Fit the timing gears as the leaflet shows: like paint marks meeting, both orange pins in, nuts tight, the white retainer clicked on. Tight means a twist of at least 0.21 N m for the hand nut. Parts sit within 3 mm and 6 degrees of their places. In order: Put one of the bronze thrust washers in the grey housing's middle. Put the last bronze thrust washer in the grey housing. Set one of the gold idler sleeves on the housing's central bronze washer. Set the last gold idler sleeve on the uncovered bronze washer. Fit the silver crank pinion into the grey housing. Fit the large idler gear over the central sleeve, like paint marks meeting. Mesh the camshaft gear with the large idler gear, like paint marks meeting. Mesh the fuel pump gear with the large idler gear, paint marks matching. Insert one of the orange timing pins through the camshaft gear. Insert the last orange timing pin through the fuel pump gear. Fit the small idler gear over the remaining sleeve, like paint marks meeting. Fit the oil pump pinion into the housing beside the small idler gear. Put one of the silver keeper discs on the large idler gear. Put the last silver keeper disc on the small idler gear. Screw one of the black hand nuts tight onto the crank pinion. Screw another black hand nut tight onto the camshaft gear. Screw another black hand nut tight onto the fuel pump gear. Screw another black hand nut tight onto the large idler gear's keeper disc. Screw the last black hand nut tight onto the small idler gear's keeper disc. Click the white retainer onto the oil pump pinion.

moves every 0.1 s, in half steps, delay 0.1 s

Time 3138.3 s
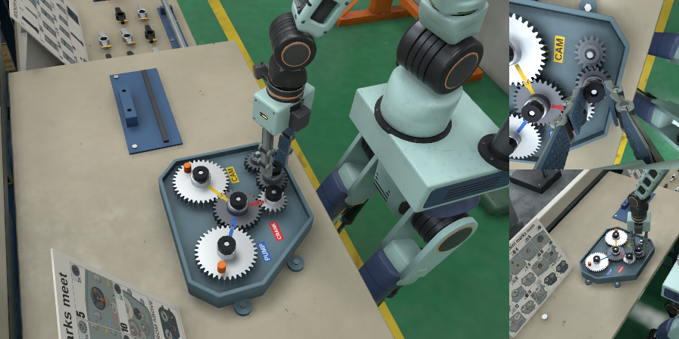C549 R524679410500600500572500570032e570535416

hold
hold
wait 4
R500500500500500500515
R500500500500500500509
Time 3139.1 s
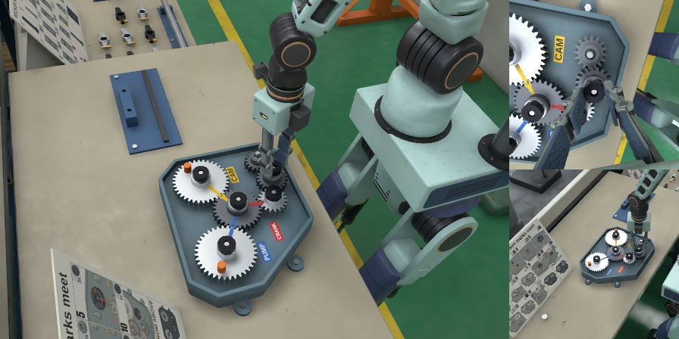C549 R524679410500600500572500570031e570535416

hold
hold
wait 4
R500500500500500500478
hold
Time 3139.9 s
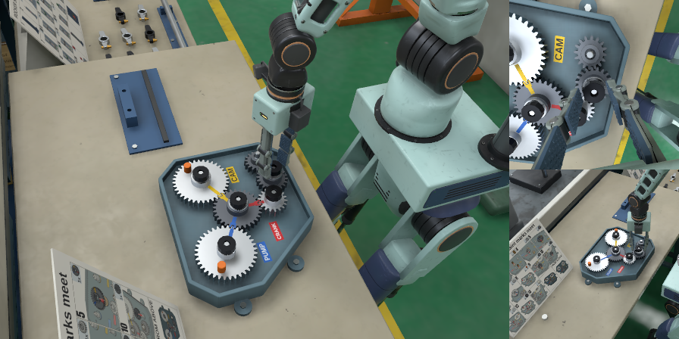C549 R524679410500600500572500570041e570535416

hold
hold
hold
hold
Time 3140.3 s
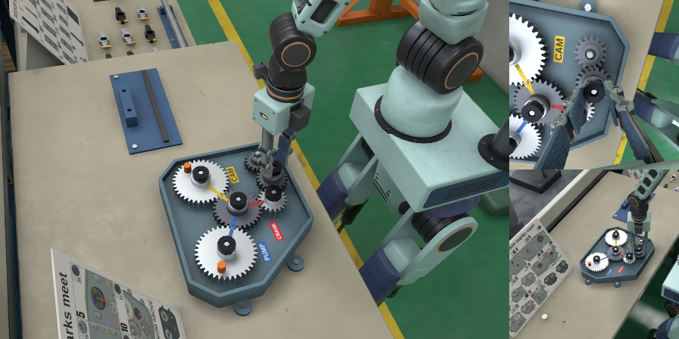C549 R524679410500600500572500570032e570535416

hold
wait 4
R500500500500500500514
R500500500500500500509
hold
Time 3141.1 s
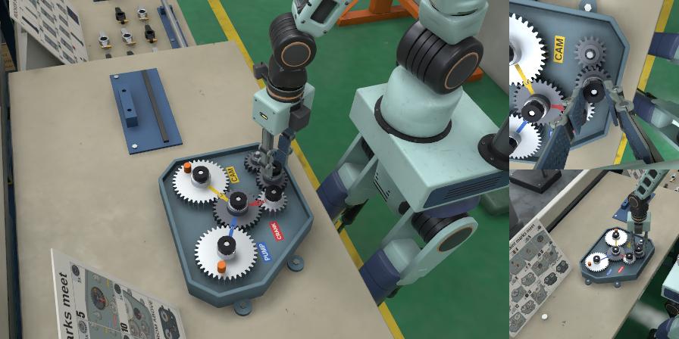C549 R524679410500600500572500570034e570535416

hold
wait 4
R500500500500500500478
hold
hold
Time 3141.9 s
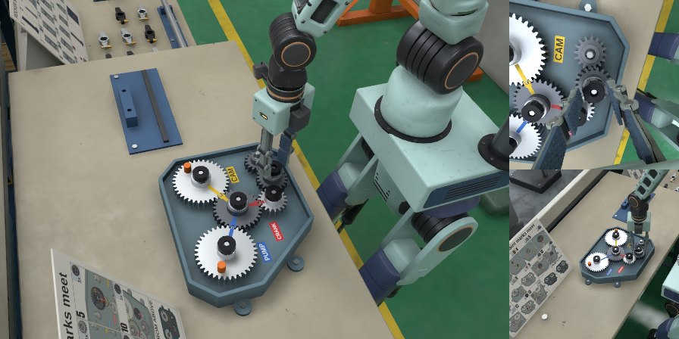C549 R524679410500600500572500570037e570535416

hold
hold
hold
hold
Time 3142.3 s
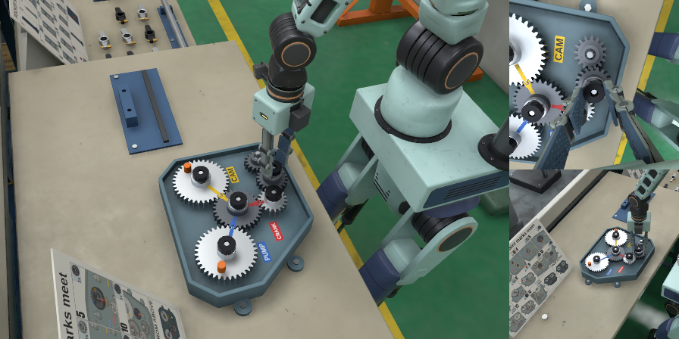C549 R524679410500600500572500570031e570535416

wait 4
R500500500500500500514
R500500500500500500509
hold
hold
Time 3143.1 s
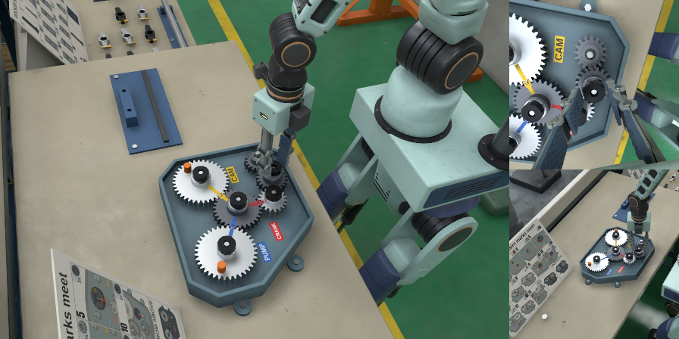C549 R524679410500600500572500570041e570535416

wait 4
R500500500500500500478
hold
hold
hold
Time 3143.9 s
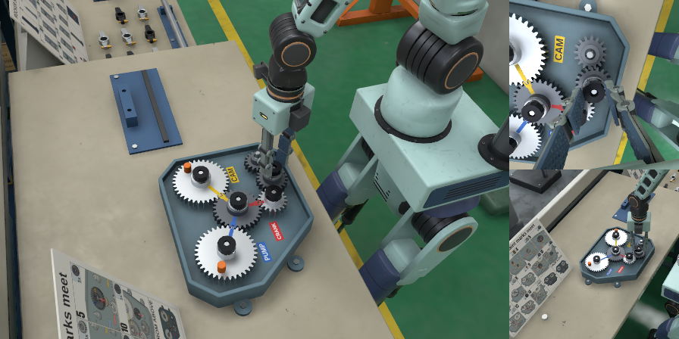C549 R524679410500600500572500570032e570535416

hold
hold
hold
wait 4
R500500500500500500515
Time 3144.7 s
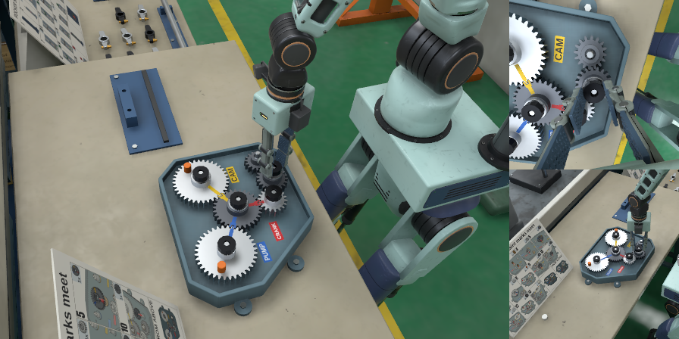C549 R524679410500600500572500570031e570535416

R500500500500500500509
hold
hold
hold
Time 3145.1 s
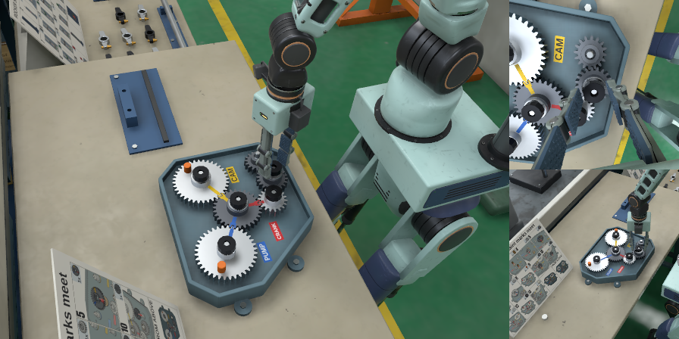C549 R524679410500600500572500570041e570535416

hold
hold
hold
R500500500500500500478
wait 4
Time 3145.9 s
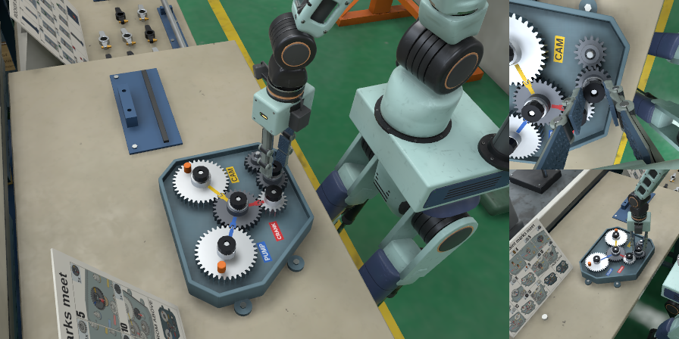C549 R524679410500600500572500570032e570535416

hold
hold
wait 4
R500500500500500500514
R500500500500500500509
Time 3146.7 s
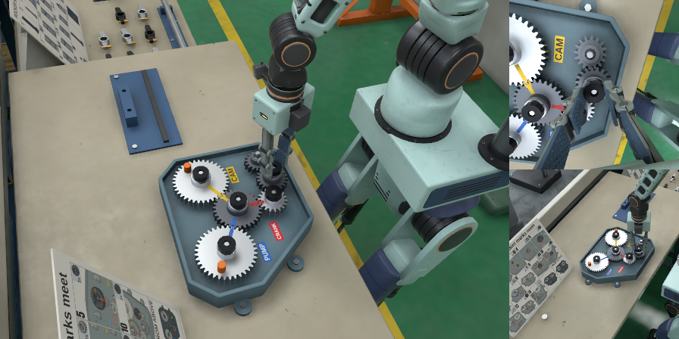C549 R524679410500600500572500570031e570535416

hold
hold
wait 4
R500500500500500500478
hold
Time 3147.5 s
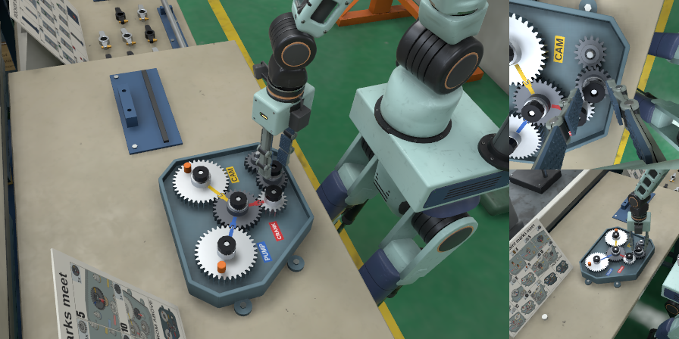C549 R524679410500600500572500570040e570535416

hold
hold
hold
hold
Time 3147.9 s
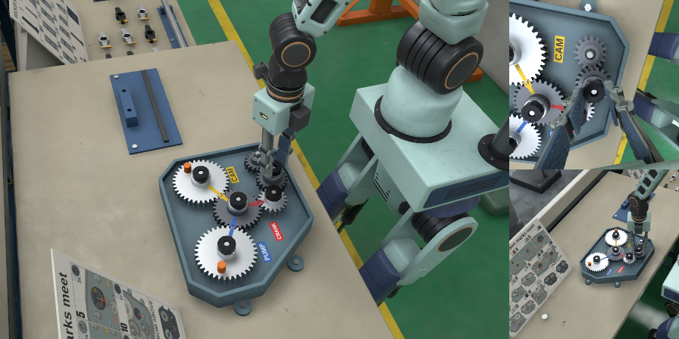C549 R524679410500600500572500570032e570535416

hold
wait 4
R500500500500500500514
R500500500500500500509
hold
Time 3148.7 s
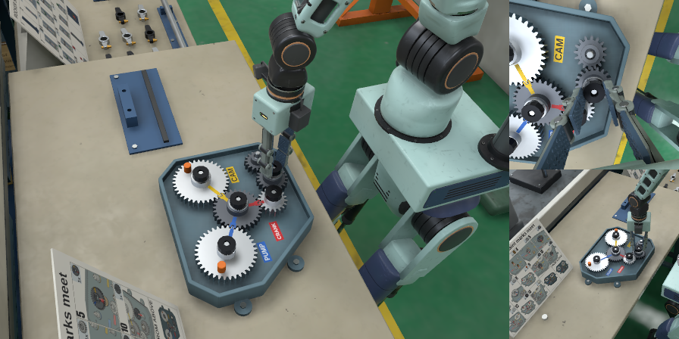C549 R524679410500600500572500570035e570535416

hold
hold
hold
hold
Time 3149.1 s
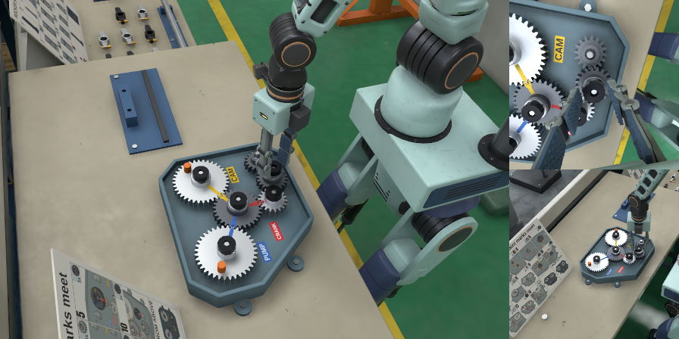C549 R524679410500600500572500570040e570535416

hold
hold
hold
R500500500500500500478
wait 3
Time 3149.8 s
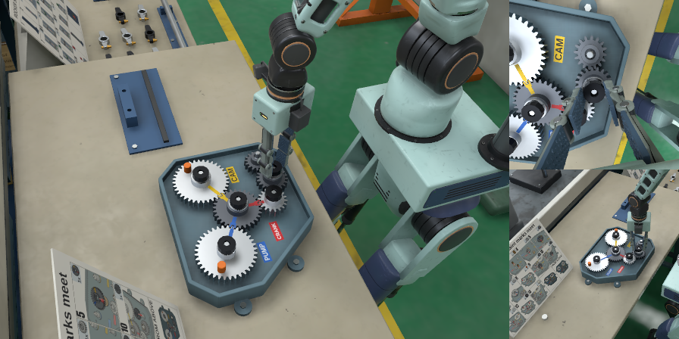C549 R524679410500600500572500570032e570535416

hold
hold
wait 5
R500500500500500500515
R500500500500500500509
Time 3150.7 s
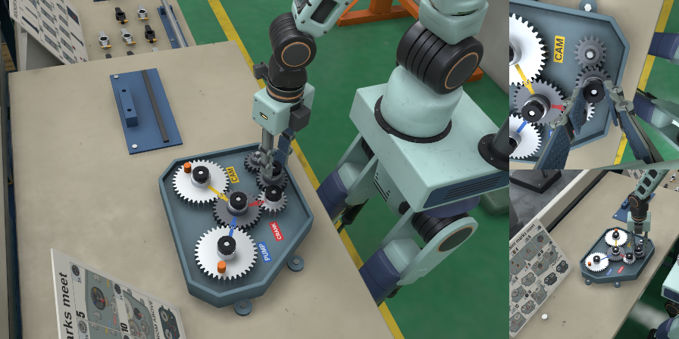C549 R524679410500600500572500570031e570535416

hold
hold
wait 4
R500500500500500500478
hold
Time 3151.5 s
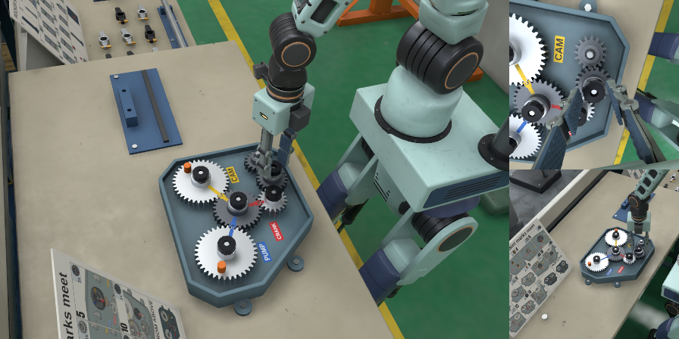C549 R524679410500600500572500570041e570535416

hold
hold
hold
hold
